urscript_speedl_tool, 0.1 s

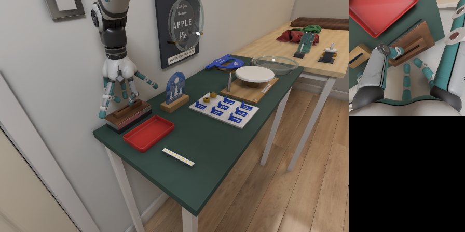R -185 305 549, -5 100 4, -78 -7 62, 35, tips 0 -25 147, 113 -37 129, 15 21 147, -15 20 147, -113 -37 129. Camera 398, -3 57 82, 100 5 0

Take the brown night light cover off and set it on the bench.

speedl(in_tool([-0.006, -0.003, 0.092, 0.00, 0.00, 0.00]), a=5)
rq_move(198)
set_thumb([0.000, 0.000, 0.000])
set_index([0.000, 0.000, 0.000])
set_middle([0.000, 0.000, 0.000])
set_ring([0.000, 0.000, 0.000])
set_little([0.000, 0.000, 0.000])
